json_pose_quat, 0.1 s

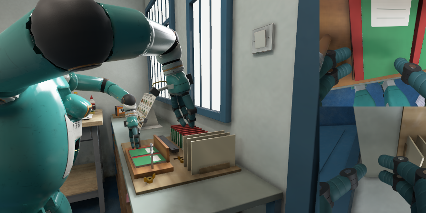R 494 -244 265, 26 -1 -96, -6 100 -2, 15, tips 0 -17 146, 12 15 147, -12 15 147. L 375 157 65, 7 -30 -95, 3 -95 30, 55, tips 0 37 146, 12 -36 147, -12 -35 147. Base. Camera 285 -734 392, 24 96 -15, 97 -25 -4
{"right": {"position": [0.494, -0.244, 0.265], "rotation": [0.133, -0.029, 0.991, -0.006], "gripper": 0.015, "thumb": [0.000, -0.017, 0.146], "index": [0.012, 0.015, 0.147], "middle": [-0.012, 0.015, 0.147]}, "left": {"position": [0.375, 0.157, 0.065], "rotation": [0.150, 0.988, 0.021, 0.030], "gripper": 0.055, "thumb": [0.000, 0.037, 0.146], "index": [0.012, -0.036, 0.147], "middle": [-0.012, -0.035, 0.147]}, "base": [0.000, 0.000, 0.000]}

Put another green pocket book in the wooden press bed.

{"left": {"position": [0.374, 0.160, 0.092], "thumb": [0.000, 0.036, 0.146], "index": [0.012, -0.035, 0.147], "middle": [-0.012, -0.034, 0.147]}}
